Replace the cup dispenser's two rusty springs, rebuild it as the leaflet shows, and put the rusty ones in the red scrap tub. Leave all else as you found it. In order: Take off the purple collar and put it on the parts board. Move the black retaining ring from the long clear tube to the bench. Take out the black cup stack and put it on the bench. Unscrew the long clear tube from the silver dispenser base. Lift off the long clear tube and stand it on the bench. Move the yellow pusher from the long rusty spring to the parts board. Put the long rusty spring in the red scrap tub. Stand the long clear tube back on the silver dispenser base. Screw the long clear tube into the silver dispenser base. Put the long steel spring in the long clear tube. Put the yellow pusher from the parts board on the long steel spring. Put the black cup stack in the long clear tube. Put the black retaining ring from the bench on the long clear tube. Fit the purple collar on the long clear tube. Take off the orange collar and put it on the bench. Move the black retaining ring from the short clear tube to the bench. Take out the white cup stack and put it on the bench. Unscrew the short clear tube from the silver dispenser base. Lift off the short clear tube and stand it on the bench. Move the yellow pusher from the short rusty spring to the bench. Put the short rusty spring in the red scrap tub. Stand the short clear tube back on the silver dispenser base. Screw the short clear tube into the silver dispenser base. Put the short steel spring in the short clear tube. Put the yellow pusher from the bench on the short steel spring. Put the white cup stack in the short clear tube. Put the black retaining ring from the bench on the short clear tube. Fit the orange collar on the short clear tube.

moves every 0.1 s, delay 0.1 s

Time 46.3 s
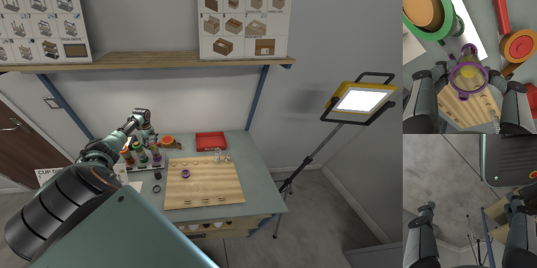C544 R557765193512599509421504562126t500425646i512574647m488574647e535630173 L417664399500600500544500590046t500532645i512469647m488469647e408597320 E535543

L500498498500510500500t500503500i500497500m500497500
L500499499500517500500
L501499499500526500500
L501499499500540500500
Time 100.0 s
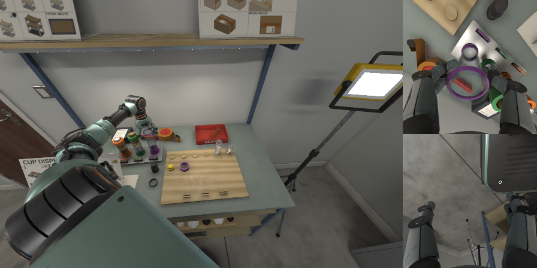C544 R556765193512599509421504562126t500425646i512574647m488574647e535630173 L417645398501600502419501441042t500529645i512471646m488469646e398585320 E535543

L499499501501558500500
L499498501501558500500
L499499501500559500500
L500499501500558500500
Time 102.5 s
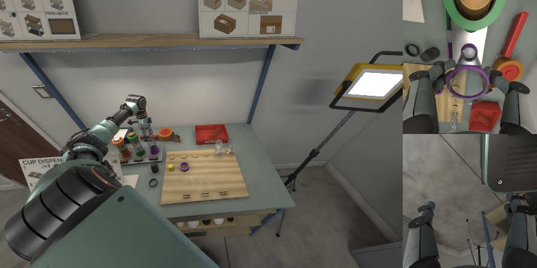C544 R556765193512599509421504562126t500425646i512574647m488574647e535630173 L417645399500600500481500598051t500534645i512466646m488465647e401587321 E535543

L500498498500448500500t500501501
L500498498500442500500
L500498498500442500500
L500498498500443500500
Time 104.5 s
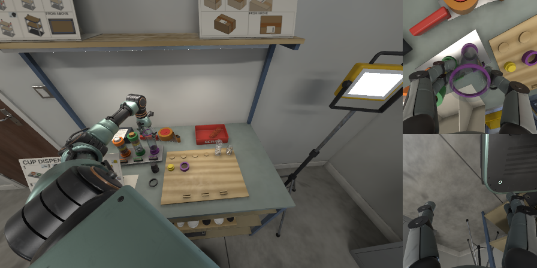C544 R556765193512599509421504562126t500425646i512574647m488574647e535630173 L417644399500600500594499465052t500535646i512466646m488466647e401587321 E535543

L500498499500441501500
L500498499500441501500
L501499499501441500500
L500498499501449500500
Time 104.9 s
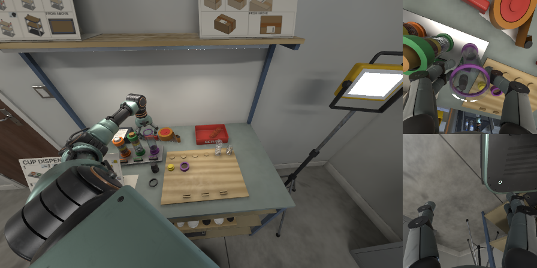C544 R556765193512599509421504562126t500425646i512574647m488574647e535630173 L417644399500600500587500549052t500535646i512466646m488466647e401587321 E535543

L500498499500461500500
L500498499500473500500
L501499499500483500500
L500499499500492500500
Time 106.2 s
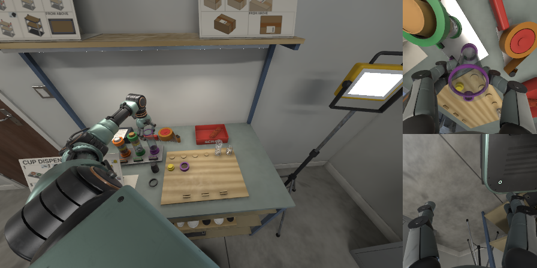C544 R556765193512599509421504562126t500425646i512574647m488574647e535630173 L417644399500600500553500584043t500530645i512471646m488470646e401587321 E535543

L501498498501517500500t500476492i500518495m500520495
L501498498501526500500
L501498498500540500500
L501498498500552500500
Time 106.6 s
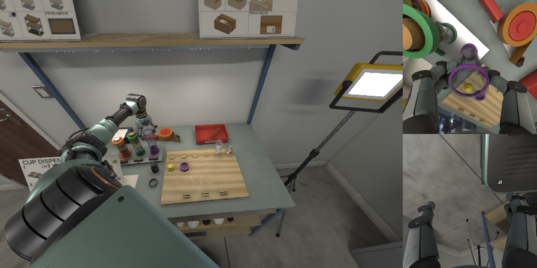C544 R556765193512599509421504562126t500425646i512574647m488574647e535630173 L417644399500600500576500564042t500530645i512471646m488470646e401586321 E535543

L500498498500559500500
L500498498501559500500
L500498498501559500500
L500498498500560500500
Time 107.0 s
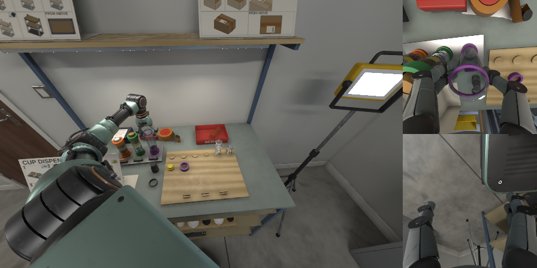C544 R556765193512599509421504562126t500425646i512574647m488574647e535630173 L417644399500600500599500486042t500530645i512471646m488470646e401587321 E535543

L499498498500561500500
L499498498500559500500
L499498498500559500500
L499498499500559500500
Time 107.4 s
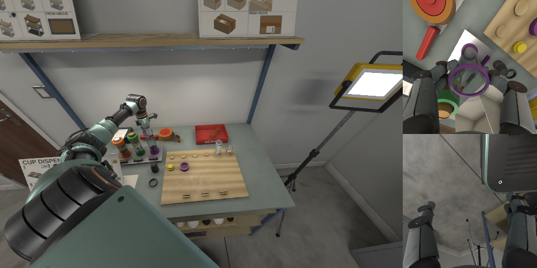C544 R556765193512599509421504562126t500425646i512574647m488574647e535630173 L417644399500600500552500415042t500530645i512471646m488470646e400586321 E535543

L499498499500560500500
L498498499501559500500
L498498499500559500500
L498498500500559500500
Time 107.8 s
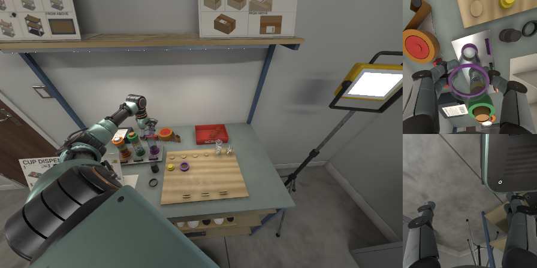C544 R556765193512599509421504562126t500425646i512574647m488574647e535630173 L417644398500600500469500405042t500530645i512471646m488470646e400586321 E535543

L499498500500559500500
L499498500501557500500
L499498500501557500500
L499498500500557500500
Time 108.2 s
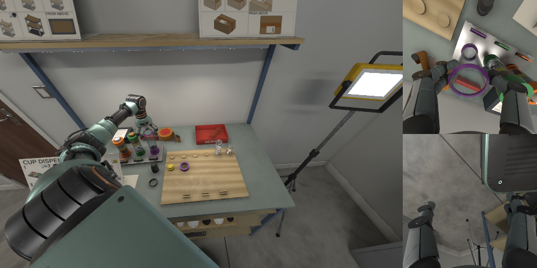C544 R556765193512599509421504562126t500425646i512574647m488574647e535630173 L417644398500600500408500462042t500530645i512471646m488470646e400586321 E535543

L500498501500556501500
L500498501500556500500
L500498500500556500500
L500498500501557500500
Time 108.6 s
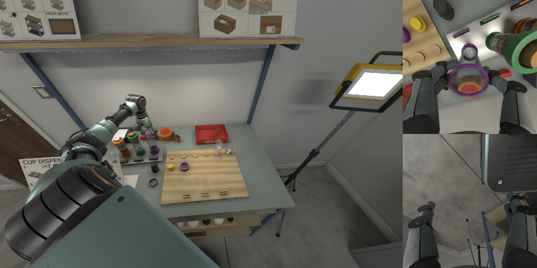C544 R556765193512599509421504562126t500425646i512574647m488574647e535630173 L417645399500600499409501542042t500530645i512471646m488470646e401587321 E535543

L501498500501558500500
L501498500500558500500
L501498500500550500500
L501498500501540500500
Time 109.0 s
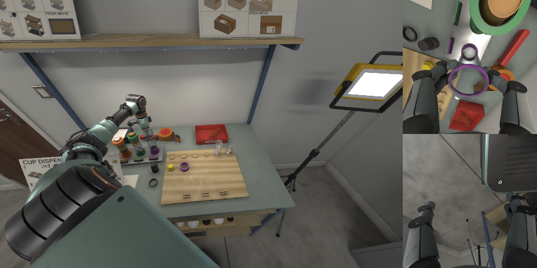C544 R556765193512599509421504562126t500425646i512574647m488574647e535630173 L417645399500600499471501596042t500529645i512471646m488470646e401587321 E535543

L501498499501526500500
L501498499500517500500
L501498499500509500500
hold
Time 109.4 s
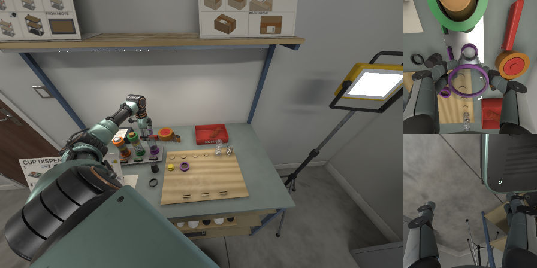C544 R556765193512599509421504562126t500425646i512574647m488574647e535630173 L417645399500600499506501600042t500530645i512471646m488470646e401587321 E535543

hold
L501498499500498500500t500483495i500513497m500514496
L501498499500496500500t500495499i500504499m500504499
L501498499501495500500t500501500i500499500m500499500
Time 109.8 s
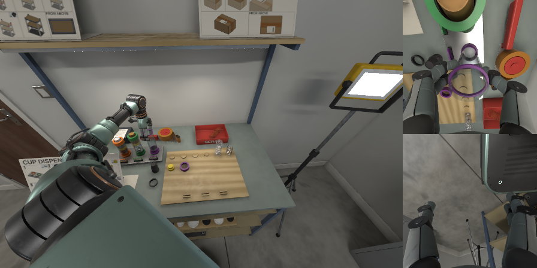C544 R556765193512599509421504562126t500425646i512574647m488574647e535630173 L417645399500600500505500600042t500530645i512471646m488470646e401587321 E535543

L501498499501495500500t500502500i500498500m500498500
L501498499500493500500t500503500i500497500m500497500
L500499499500490500500t500503500
L500499498500483500500i500498500
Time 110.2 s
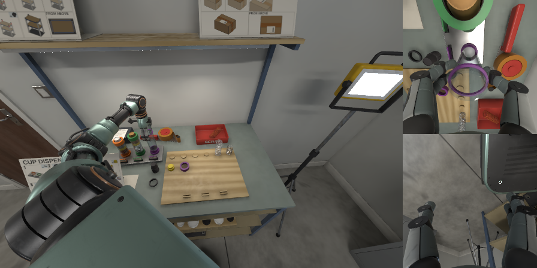C544 R556765193512599509421504562126t500425646i512574647m488574647e535630173 L417644399501600500496500600049t500533645i512467646m488466647e401587321 E535543

L500499498500474501500
L500498498500460500500
L500498498500448500500t500501500
L500498498500443500500
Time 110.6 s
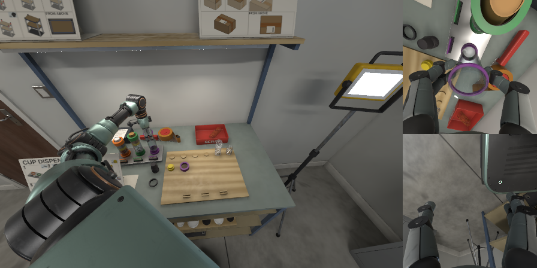C544 R556765193512599509421504562126t500425646i512574647m488574647e535630173 L417644399500600500451500587051t500534645i512466646m488466647e401587321 E535543

L500499498500443500500
L500499498500443500500
L500498498500443500500
L501498498500443500500
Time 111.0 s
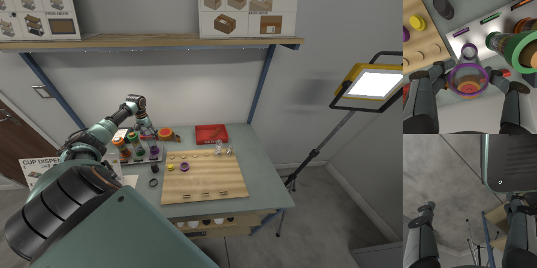C544 R556765193512599509421504562126t500425646i512574647m488574647e535630173 L417644399500600500403500522052t500535645i512466646m488466647e400586321 E535543

L501498498500443500500
L501499498500444500500
L501498499500443500500
L501498499500442500500
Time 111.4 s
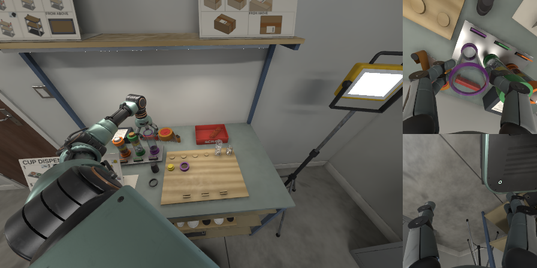C544 R556765193512599509421504562126t500425646i512574647m488574647e535630173 L417644398500600500418500442052t500535645i512466646m488466647e400586321 E535543

L501498499500442500500
L501499498501441500500
L501499499501440500500
L500498499500441500500
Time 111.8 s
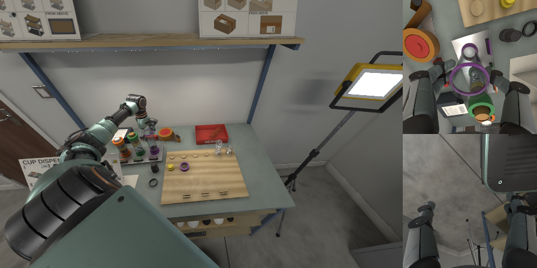C544 R556765193512599509421504562126t500425646i512574647m488574647e535630173 L417644398500600500490500401052t500535645i512466646m488466647e400586321 E535543

L501498499500440500500
L501498499500440500500
L501499499500440500500
L501499499500441500500
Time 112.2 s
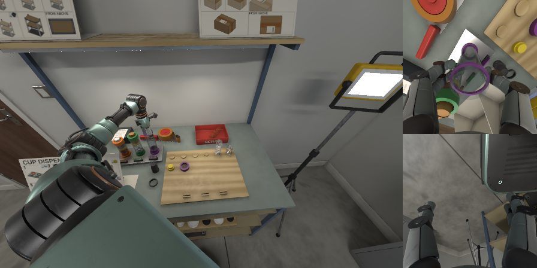C544 R556765193512599509421504562126t500425646i512574647m488574647e535630173 L417644399500600500570500428052t500535645i512466646m488466647e400586321 E535543

L501499499500440500500
L500498500501439500500
L500498500501440500500
L500498499500441500500
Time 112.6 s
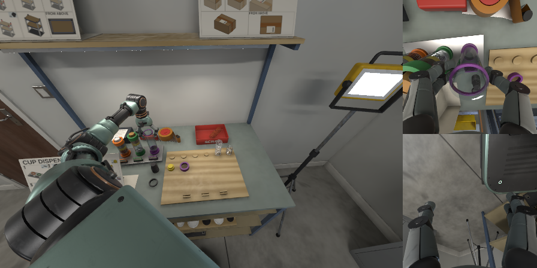C544 R556765193512599509421504562126t500425646i512574647m488574647e535630173 L417644399500600500600500507052t500535645i512466646m488466647e401587321 E535543

L500498499500440500500
L500498499500448500500
L500498499500460500500
L500499499500473500500
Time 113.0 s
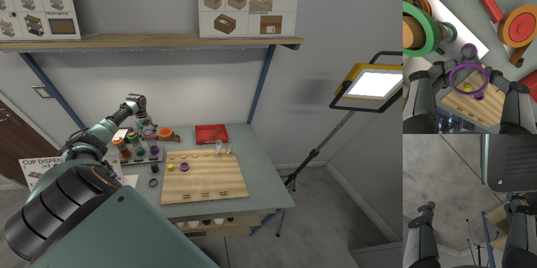C544 R556765193512599509421504562126t500425646i512574647m488574647e535630173 L417644399500600500565500576052t500535645i512466646m488466647e401586321 E535543

L500499499500484500500
L500499499500491500500
hold
L501498498
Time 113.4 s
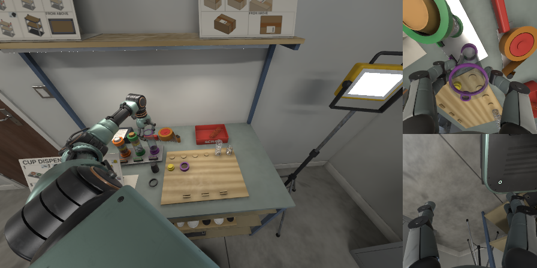C544 R556765193512599509421504562126t500425646i512574647m488574647e535630173 L417644399500600500547500588052t500535645i512466646m488466647e401587321 E535543

hold
Lm500501500
L500499499500501500500t500491500i500509500m500509500
L500499499500503500500t500497500i500502500m500502500
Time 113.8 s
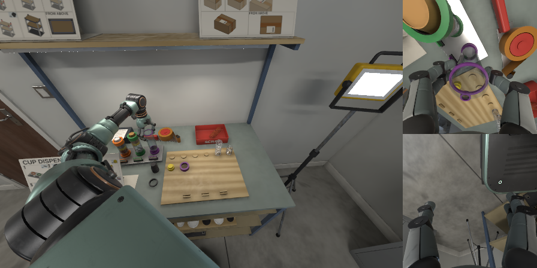C544 R556765193512599509421504562126t500425646i512574647m488574647e535630173 L417644399500600500547500588051t500535645i512467646m488466647e401586321 E535543

L500499499500505500500t500490498i500507499m500508499
L501499499500505500500t500483495i500513497m500513497
L501499499500506500500t500478492i500517495m500518495
L500498499501508500500t500479493i500516496
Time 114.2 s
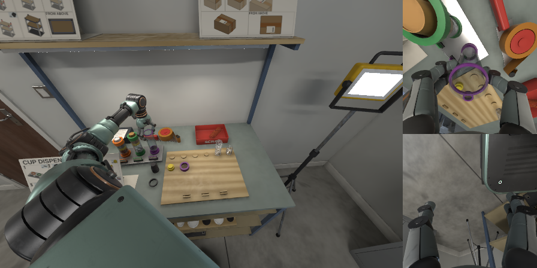C544 R556765193512599509421504562126t500425646i512574647m488574647e535630173 L417644399500600500552500585043t500530645i512470646m488470646e401587321 E535543

L500498499501514500500t500477493i500519496m500520495
L501498498500522500500
L501498498500535500500
L501498499500549500500i500518495m500519495
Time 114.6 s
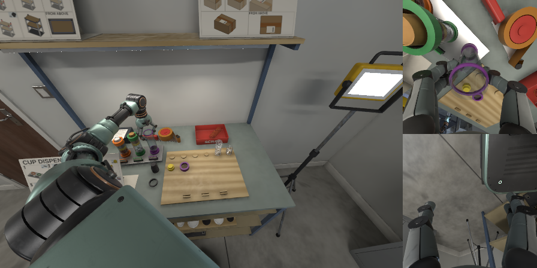C544 R556765193512599509421504562126t500425646i512574647m488574647e535630173 L417644399500600500573500569042t500530645i512471646m488470646e401587321 E535543

L501498498500556500500
L501498498501560500500
L500499498501560500500
L500499498500560500500
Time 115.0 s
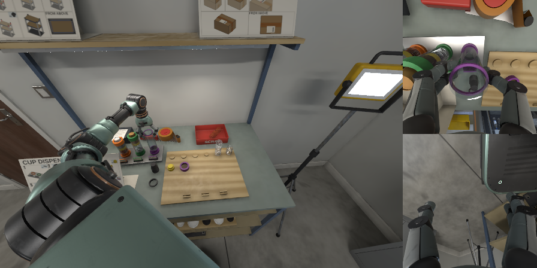C544 R556765193512599509421504562126t500425646i512574647m488574647e535630173 L418644399500600500600500493042t500530645i512471646m488470646e401587321 E535543

L500498498500559500500
L500499498500560500500
L499499498500560500500
L499498498500559500500
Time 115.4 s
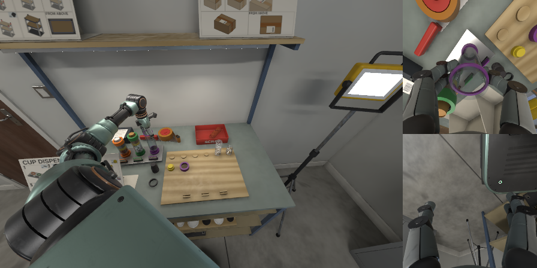C544 R556765193512599509421504562126t500425646i512574647m488574647e535630173 L418644399500600500559500420042t500530645i512471646m488471646e400586321 E535543

L499498499500560500500
L499499499500560500500
L499499499500559500500
L499498499500560500500
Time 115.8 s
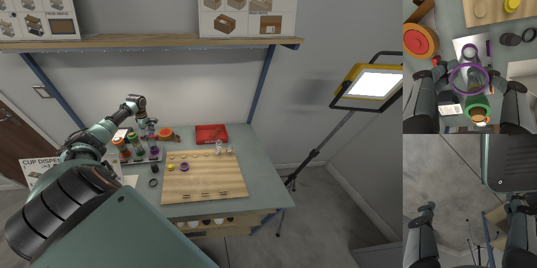C544 R556765193512599509421504562126t500425646i512574647m488574647e535630173 L417644399500600500477500403042t500530645i512472646m488471646e400586321 E535543

L499498499500560500500
L499499500501557500500
L499498500501557500500
L499498500500557501500
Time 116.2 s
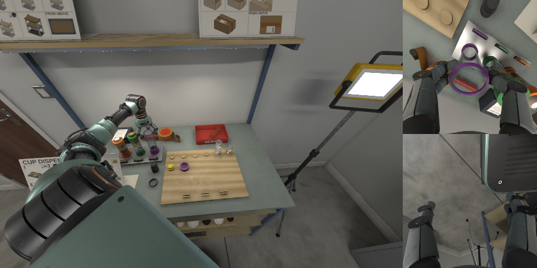C544 R556765193512599509421504562126t500425646i512574647m488574647e535630173 L417644399501600500411501454042t500530645i512471646m488471646e400586321 E535543

L500499500500556501500
L500499500500557500500
L500498500501557500500
L500498500501557500500
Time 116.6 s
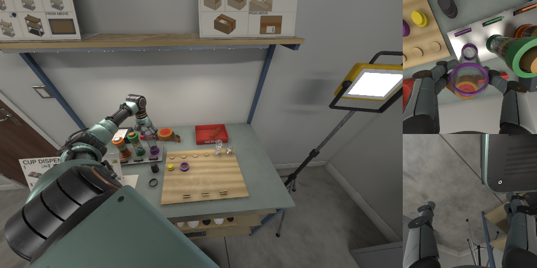C544 R556765193512599509421504562126t500425646i512574647m488574647e535630173 L417644399500600500406500534042t500530645i512471646m488470646e400586321 E535543

L500499500500557500500
L501499500500559500500
L501498500500556500500
L501498500500545500500
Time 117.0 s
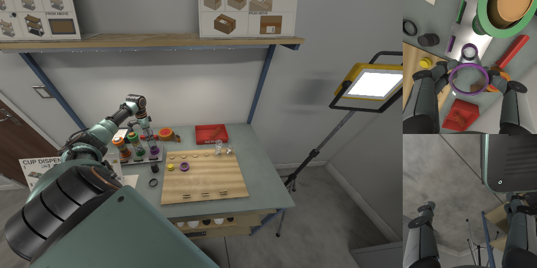C544 R556765193512599509421504562126t500425646i512574647m488574647e535630173 L417645399500600500463500593042t500530645i512471646m488470646e401587321 E535543

L501498500500531500500
L501498499501520500500
L501498499501512500500
hold
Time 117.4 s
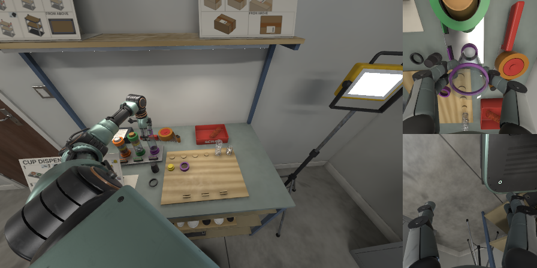C544 R556765193512599509421504562126t500425646i512574647m488574647e535630173 L417645399500600500504500600042t500530645i512471646m488470646e401587321 E535543

hold
L501498499500498500500t500479494i500516496m500517496
L501498499500496500500t500490498i500507499m500508499
L501498499500495500500t500501500i500499500m500499500
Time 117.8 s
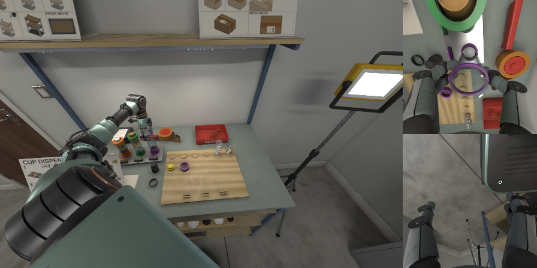C544 R556765193512599509421504562126t500425646i512574647m488574647e535630173 L417645399500600500505500600042t500530645i512471646m488470647e401587321 E535543

L501499499500495500500t500502500i500498500m500499500
L501499499500493500500t500503500i500498500m500498500
L500499499500490500500t500503500i500497500m500497500
L500499499500483500500
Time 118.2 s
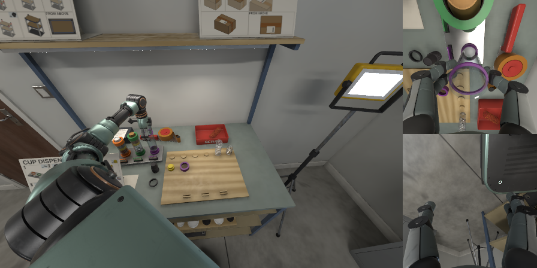C544 R556765193512599509421504562126t500425646i512574647m488574647e535630173 L417645399500600500496500600048t500533645i512468647m488468647e401587321 E535543

L500498499500474500500
L500498498500461500500
L500498498500450500500
L500499498500444500500t500501500i500499500
